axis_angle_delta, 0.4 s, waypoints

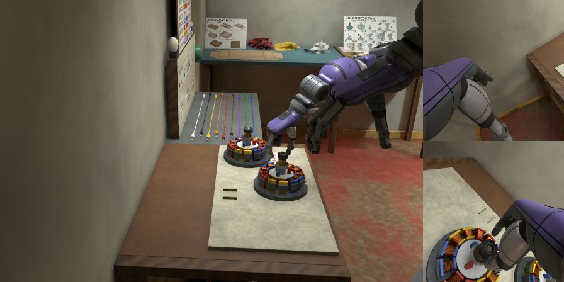R 430 -320 134, 0 0 -100, 97 25 0, 27, tips 8 15 124, 15 72 125, 6 44 74, -10 41 66. L 420 241 415, 0 0 -100, -100 0 0, 96, tips 15 12 123, 21 -106 124, 4 -106 125, -13 -107 122. Base. Camera 644 871 684, 0 -92 -39, -100 0 1

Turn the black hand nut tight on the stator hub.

right position: -3.1 0.7 0.0; rotation: 0.96 0.00 -0.30 0.5; gripper: 2.2; thumb: 0.9 0.7 0.0; index: 0.0 0.0 0.0; middle: 0.0 0.0 -0.1; ring: 0.0 0.0 -0.1
left position: 0.0 0.1 0.1; rotation: -0.09 0.57 0.82 0.1
base: 0.0 0.0 0.0
